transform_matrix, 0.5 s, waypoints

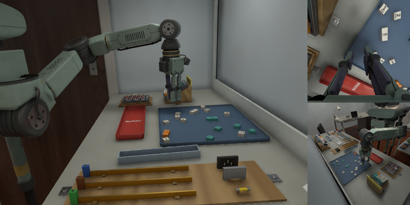R 680 226 67, 0 0 -100, 49 -87 0, 25. Base. Camera 561 -579 288, 5 96 -29, 100 -7 -6
matrix: 0.874 0.485 0.000 0.680 0.485 -0.874 0.005 0.226 0.002 -0.004 -1.000 0.067; gripper: 0.025
base: 0.000 0.000 0.000

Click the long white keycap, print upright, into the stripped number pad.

matrix: 0.776 0.631 0.003 0.755 0.631 -0.776 0.003 0.184 0.004 -0.001 -1.000 0.047
